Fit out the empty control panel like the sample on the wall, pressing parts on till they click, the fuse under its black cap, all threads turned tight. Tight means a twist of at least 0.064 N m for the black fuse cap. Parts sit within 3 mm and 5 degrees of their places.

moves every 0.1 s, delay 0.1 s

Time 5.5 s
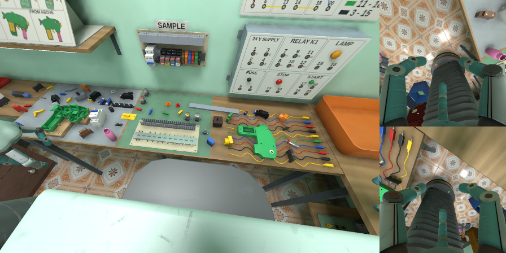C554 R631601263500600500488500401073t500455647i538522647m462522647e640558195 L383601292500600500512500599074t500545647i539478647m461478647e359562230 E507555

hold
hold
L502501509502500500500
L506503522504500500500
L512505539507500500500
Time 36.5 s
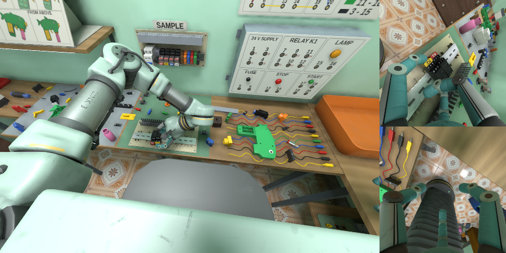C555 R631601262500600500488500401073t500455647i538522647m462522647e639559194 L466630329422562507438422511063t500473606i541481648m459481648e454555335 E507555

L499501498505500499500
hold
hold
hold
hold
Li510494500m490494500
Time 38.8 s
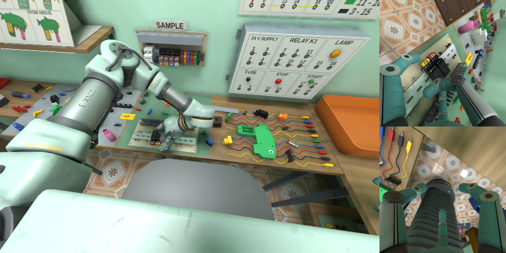C555 R631601262500600500488500401073t500455647i538522647m462522647e639559194 L466626329425566510435425507079t500473604i550471646m450471647e451551335 E507555

L494486501494500462500
L493494502494500454500
L493500503494500451500
L494503502494500455500t500500501
L495506502496500467500
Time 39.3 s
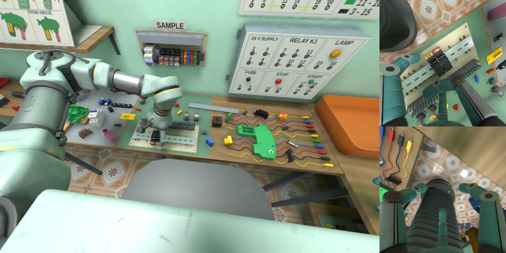C555 R631601262500600500488500401073t500455647i538522647m462522647e640559194 L467624329475597503404475512080t500473604i550471646m450471647e416555330 E507555

L497508501498500480500t500500502
L499507500499500490500
hold
Lt500500498
L499499499
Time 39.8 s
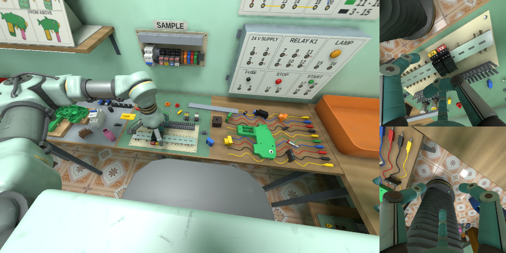C555 R631601262500600500488500401073t500455647i538522647m462522647e639559194 L466627330500600500401500512080t500473605i550471646m450471647e397565319 E507555

hold
Li490505500m508505500
Li484509501m517510501
Li488507503m513508503
Lt500500501i489506503m512507502
Li488507501m512507501
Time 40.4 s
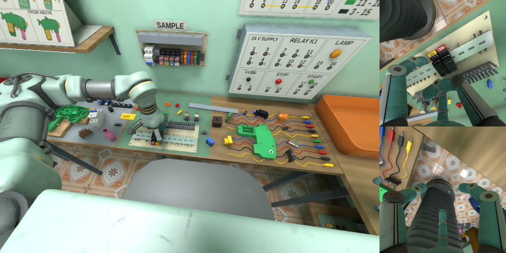C555 R631601262500600500488500401073t500455647i538522647m462522647e640559194 L466627330500600500401500512058t500473604i537479649m464479649e397565319 E507555

Lt500500502i486508500m514508500
Li485508499m514508499
Li486508498m515508498
Li489506498m511506498
Li493504498m507504498
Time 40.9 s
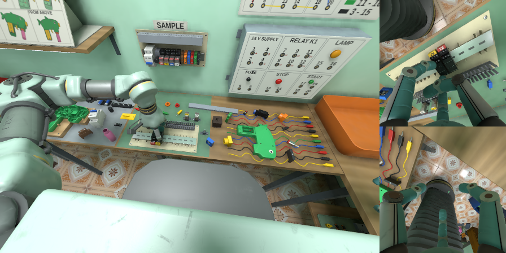C555 R631601262500600500488500401073t500455647i538522647m462522647e640559194 L466627330500600500401500512028t500472606i517490648m484490648e397565319 E507555

hold
hold
L499500499
L499503499
L499505499
L499506499
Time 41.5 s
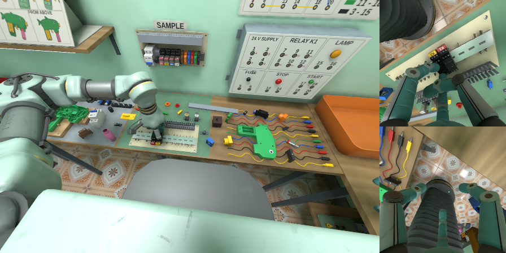C555 R631601262500600500488500401073t500455647i538522647m462522647e640559194 L466627330500600500401500512023t500473606i514492647m487492646e397566319 E507555

L499507499
L498509499i499500501m500499501
L498511499m499498502
L497513500i498498502m499496503
L499500500500500500500i497496503m499494504
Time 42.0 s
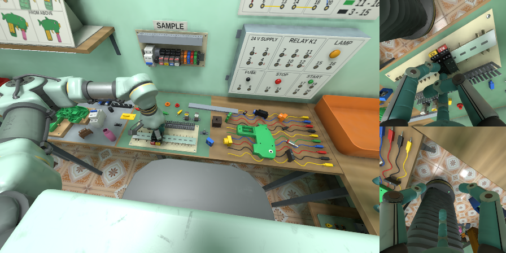C554 R631602263500600500488500401073t500455647i538522647m462522647e639559195 L467628330501600500401501512022t500472606i514494646m487494646e397567320 E507555

L498500500i496495503m499493504
hold
Li502499498m499499498
Li503498497m498500497
Li506497498m495500497
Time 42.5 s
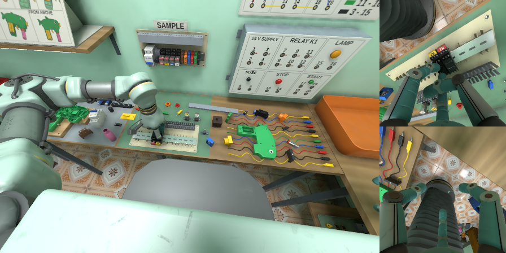C554 R631601262500600500488500401073t500455647i538522647m462522647e640559194 L467628330501600500401501512022t500472606i513492647m488492647e397566319 E507555

L499500499500500501500i509495498m491496498
L498499499i512493500m489493500
Li514492502m486491502
Li516491502m484490502
Li517490501m483490502
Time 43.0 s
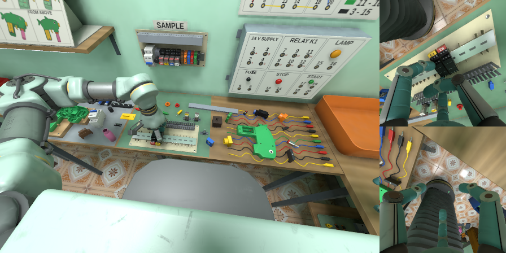C555 R631601262500600500488500401073t500455647i538522647m462522647e640559194 L466628330500600500401500512042t500473606i526485646m475485645e397566319 E507555

Li514492500m484491500
Lm490495500
Li504498500m495498500
hold
hold
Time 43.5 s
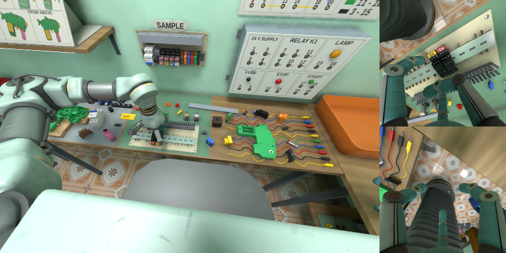C555 R631601262500600500488500401073t500455647i538522647m462522647e640559194 L466628330500600500401500512067t500472606i542476646m458476646e397566319 E507555

L498488499
L494478502501501500500m501500500
L479472511503504502500
L462476521504507505500
L447481530506510508500
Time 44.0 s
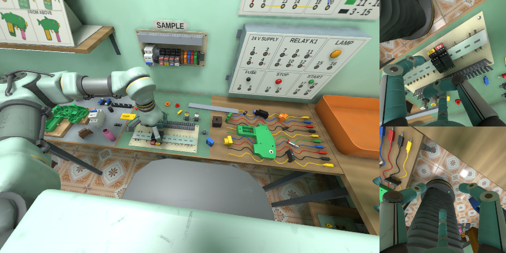C555 R631601262500600500488500401073t500455647i538522647m462522647e639559194 L462621332498600502401498515067t500472606i542476646m458476647e393560317 E507555

L440485534508513510500
L437487536509514511500
L437489536509515512500
L438490536510516513500
L439491535510517515500
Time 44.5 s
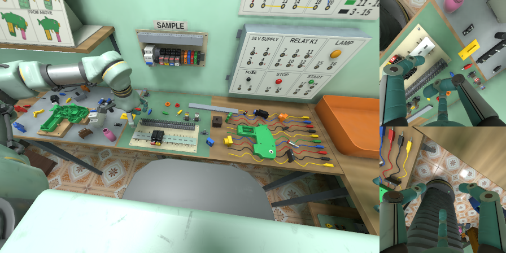C555 R631601262500600500488500401073t500455647i538522647m462522647e640559194 L436615349485598516408480533067t500473606i542476646m458476647e381551306 E507555

L439491534510517516500
L440491534510517516500e484492480
L440491534510517517500
L440492534509516517500
L439496533509516518500
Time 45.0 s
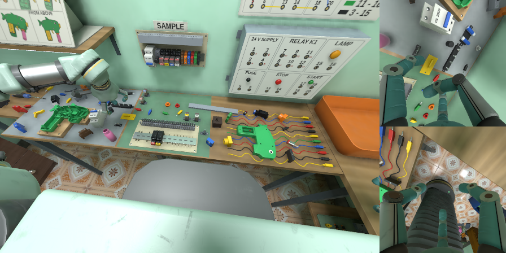C555 R631602262500600500488500401073t500455647i538522647m462522647e640559194 L411612364471589534425457550067t500472606i542476646m458476647e375549298 E507555

L438500533510515518500
L437503532510514518500
L436506531509513518500
L436510531508511517500
L436513532506509515500
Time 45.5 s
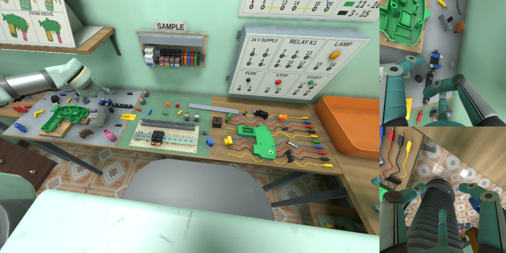C555 R631602262500600500488500401073t500455647i538522647m462522647e640559194 L379613381457572554456430556067t500472606i542476646m458476647e369554290 E507555

L438517529503505512500e503510506
L442519525499502508500e508508513
L452520517496498504500e511508518
L462518511494496500500e512506518
L475515506494496498500
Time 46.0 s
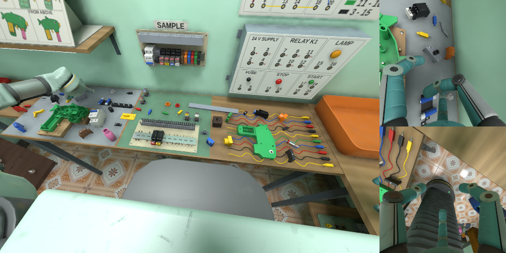C555 R631601262500600500488500401073t500455647i538522647m462522647e640559194 L353620392449565556469425559067t500472606i542476646m458476647e372557294 E507555

L484511504
L493506502
hold
L500499499500499500500
hold
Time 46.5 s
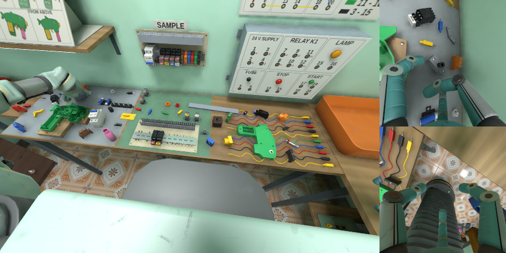C555 R631601262500600500488500401073t500455647i538522647m462522647e640559194 L347624394449569552466428561067t500473606i542476646m458476647e374558297 E507555

hold
hold
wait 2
L501499499
hold
hold
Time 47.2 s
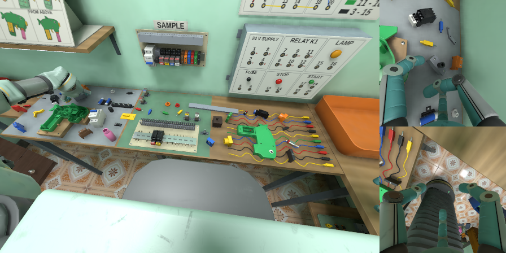C555 R631601262500600500488500401073t500455647i538522647m462522647e640559194 L347624394449569551466429561067t500473606i542476646m458476647e374558297 E507555

hold
L495506506500501500500
L489513512
L487517515
L488514513500500500500
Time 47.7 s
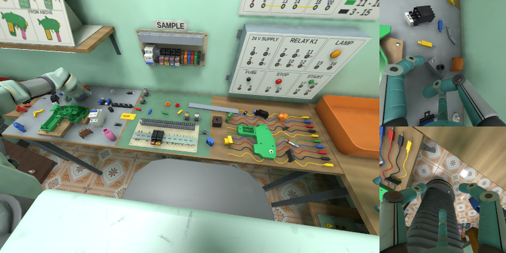C555 R631601262500600500488500401073t500455647i538522647m462522647e640559194 L345627397449569552466429561067t500472606i542476646m458476647e376560300 E507555

L493508507
hold
hold
hold
hold
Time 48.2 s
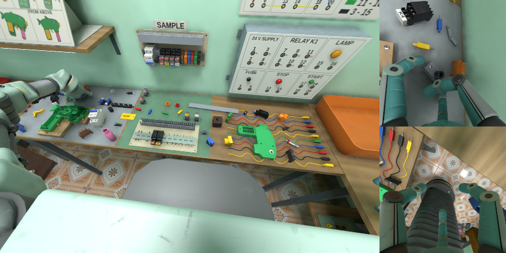C555 R631601262500600500488500401073t500455647i538522647m462522647e640559194 L343631399449569552466429561067t500472606i542476646m458476647e380564304 E507555

Li490505500m510506500
Li486508500m514508500
L500499499i486508500m514508500
Li487508500m513507500
Li486506499m515507498
Li483504499m516506498
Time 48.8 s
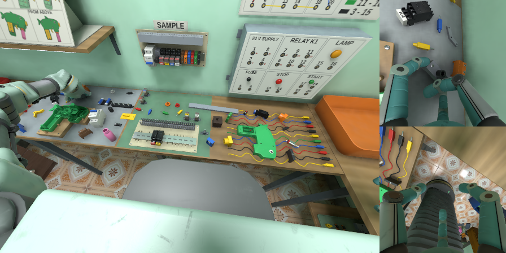C555 R631601262500600500488500401073t500455647i538522647m462522647e640559194 L343631399449569552466429561053t500472606i534483647m466483648e380564304 E507555

Li483502498m516504497
Lm515502497
hold
hold
hold
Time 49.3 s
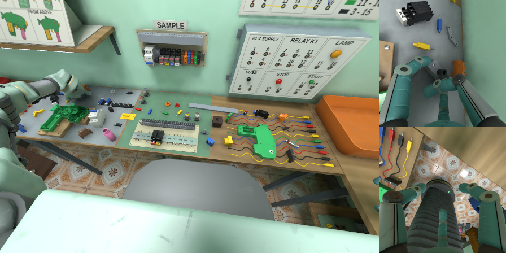C555 R631601262500600500488500401073t500455647i538522647m462522647e640559194 L343631399449569552466429561052t500473606i533485649m466485649e380564304 E507555

L501490498
L504481496
L514471487500503501500
L526467478500506502500
L539469471499513503500
L548473470496520503500
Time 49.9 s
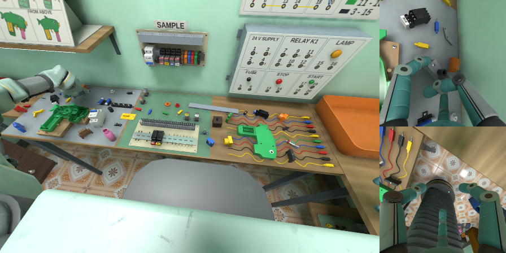C555 R631601262500600500488500401073t500455647i538522647m462522647e640559194 L349621394450568554470428563052t500473606i533485649m466485649e372557294 E507555

L553478472491525503500
L555480475486527502500
L555483476482528500500e495485489
L554486476481529499500e497486493
L552490474481532499500e498489495
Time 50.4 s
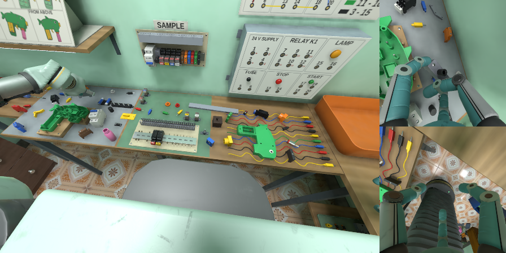C555 R631601262500600500488500401073t500455647i538522647m462522647e640558194 L373613383470577557500441580052t500472606i533485649m466485649e367551285 E507555

L550494472482534498500e498493495
L548496471483535497500e498495495
L548497471485536495500e499496497
L547498471488537494500e499497497
L547498470490538492500e499498497
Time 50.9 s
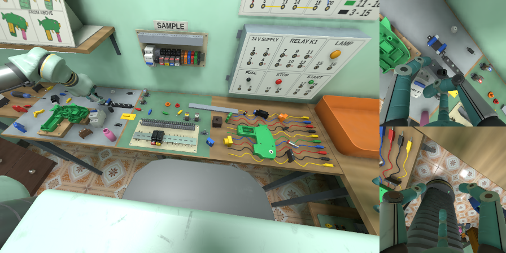C555 R631601262500600500488500401073t500455647i538522647m462522647e640559194 L396611370499590543542461582052t500472606i533485649m466485649e366549282 E507555

L546499470493538491500
L546499469495538490500
L546499469498537489500
L547499469500537488500
L548499469503535486500
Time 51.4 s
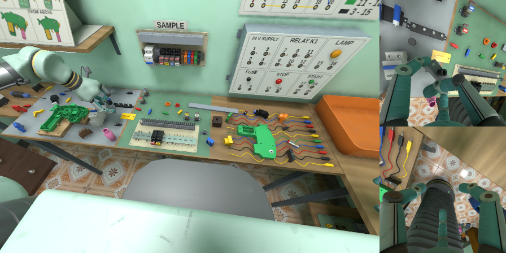C555 R631601262500600500488500401073t500455647i538522647m462522647e640559194 L417611357532591526577459550051t500473606i533485649m466485649e365549280 E507555

L548500468504534485500
L549501467506531484500
L550501467507528484500
L550504466508525485500e502505504
L549507467508522485500
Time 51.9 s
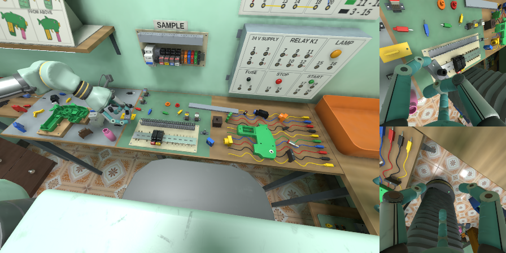C555 R631601262500600500488500401073t500455647i538522647m462522647e640558194 L440612342560579509579439506052t500472606i533485649m466485649e365553280 E507555

L543511471507517487500
L535515476506513489500
L521516485504507493500
L510516492
L502510497500501499500
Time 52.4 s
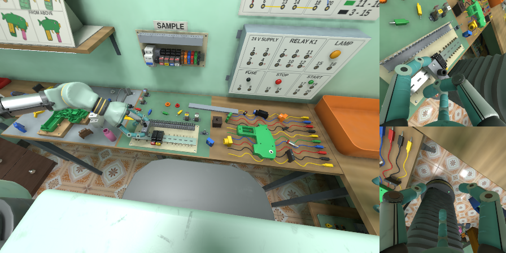C555 R631602262500600500488500401073t500455647i538522647m462522647e640559194 L457618331573568502567428483052t500472606i533485649m466485649e366557283 E507555

hold
hold
hold
hold
L499500500
L497502500501501500500
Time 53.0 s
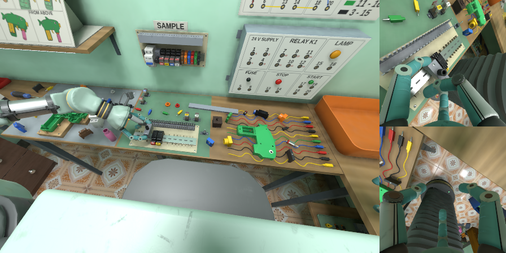C555 R631602262500600500488500401073t500455647i538522647m462522647e640559194 L457620331574568501567428483052t500472606i533485649m466485649e366557284 E507555

L497510500
L498516499
L500519499
L500517499
L500512499
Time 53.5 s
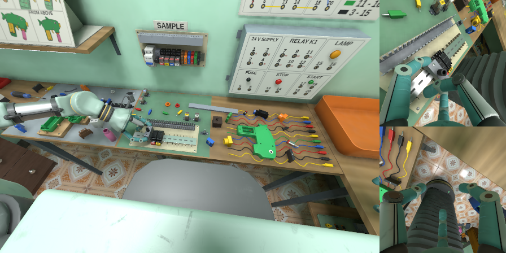C555 R631602262500600500488500401073t500455647i538522647m462522647e640559194 L457626331574568501567428482051t500473606i533485649m466485649e367560285 E507555

L499508499
hold
hold
hold
hold
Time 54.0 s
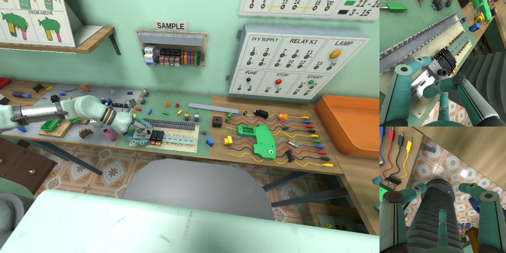C554 R631602262500600500488500401073t500455647i538522647m462522647e640559194 L456629331574568501567428481051t500472606i533485649m466485649e367560286 E507555

L500500500
L500502500
L500504499
L500506499
L500507499
L500509499
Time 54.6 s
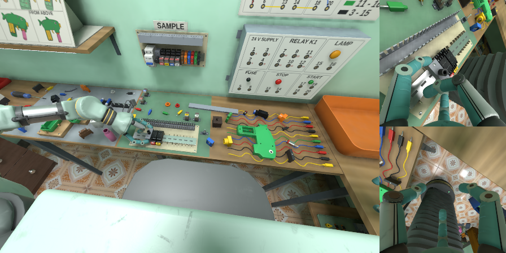C554 R631602262500600500488500401073t500455647i538522647m462522647e640559195 L456630331574568501567428481050t500472606i533487649m466487648e367561286 E507555

L501509499
L501510499
L501510499
L501511499
L501510499
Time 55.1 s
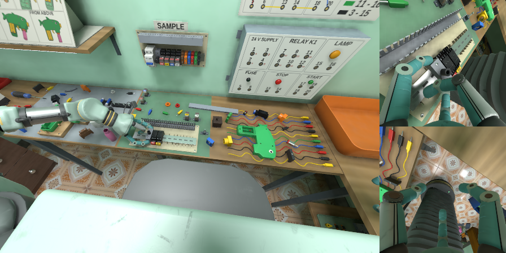C554 R631602263500600500488500401073t500455647i538522647m462522647e640559195 L456633332574568501567428482049t500472606i533489649m467492647e368562287 E507555

L501511499
L501511499
hold
hold
hold
